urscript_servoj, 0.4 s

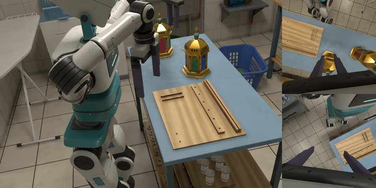R joints 155 48 -116 110 -43 101 -104, 320 -220 403, 0 0 -100, 32 95 0, 128. L joints 134 72 -106 96 -73 115 -113, 388 427 342, 0 0 -100, -65 76 0, 38. Torso joints 390. Base. Camera 453 -1087 982, -15 80 -58, 99 11 -10
servoj([2.7129, 0.8326, -2.0261, 1.9270, -0.7448, 1.7543, -1.8168]) # right
rq_move(0) # right
servoj([2.3416, 1.2514, -1.8459, 1.6790, -1.2753, 1.9984, -1.9733]) # left
rq_move(179) # left
set_torso([0.390])
set_base([0.000, 0.000, 0.0000])

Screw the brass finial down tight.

halt
